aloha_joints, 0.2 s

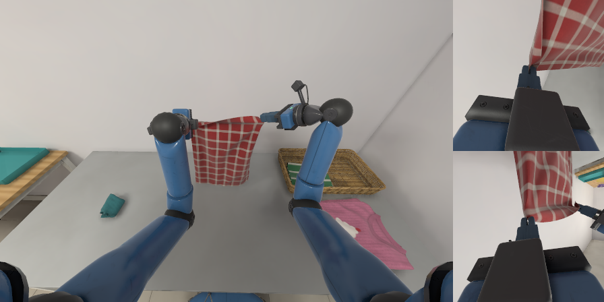R joints 10 47 119 51 -106 163, 623 -145 1312, 64 64 -42, -73 68 -7, 2. L joints -12 42 130 -10 -110 -88, 623 139 1290, 88 -2 -47, -47 0 -88, 3. Torso joints 667. Base. Head 0 42. Camera 114 0 1600, 74 0 -67, 0 -100 0
[-0.208, 0.733, 2.261, -0.176, -1.913, -1.536, 0.03, 0.179, 0.814, 2.068, 0.885, -1.850, 2.848, 0.02, 0.667, 0.000, 0.000, 0.000, 0.000, 0.734]

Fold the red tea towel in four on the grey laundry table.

[-0.207, 0.731, 2.268, -0.182, -1.918, -1.539, 0.00, 0.188, 0.808, 2.078, 0.888, -1.855, 2.916, 0.03, 0.667, 0.000, 0.000, 0.000, 0.000, 0.736]
